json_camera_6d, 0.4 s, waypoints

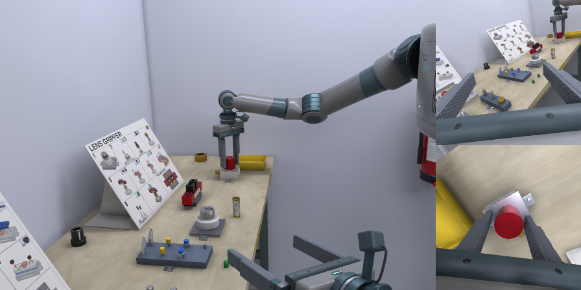R 49 72 1617, 4 97 26, -76 20 -62, 60. L 87 180 678, -51 -13 85, 86 -6 50, 128. Base. Camera 551, -5 -97 -26
{"right": {"position": [0.049, 0.072, 1.617], "rotation": [0.653, 0.166, -0.739, -0.756, 0.200, -0.624], "gripper": 0.060}, "left": {"position": [0.087, 0.180, 0.678], "rotation": [0.012, -0.989, -0.144, 0.863, -0.063, 0.502], "gripper": 0.128}, "base": [0.000, 0.000, 0.000]}

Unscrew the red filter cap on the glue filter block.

{"right": {"position": [0.049, 0.073, 1.617], "rotation": [-0.337, 0.257, -0.906, -0.940, -0.046, 0.337], "gripper": 0.060}, "left": {"position": [0.087, 0.180, 0.678], "rotation": [0.013, -0.989, -0.144, 0.862, -0.062, 0.502], "gripper": 0.128}, "base": [0.000, 0.000, -0.001]}
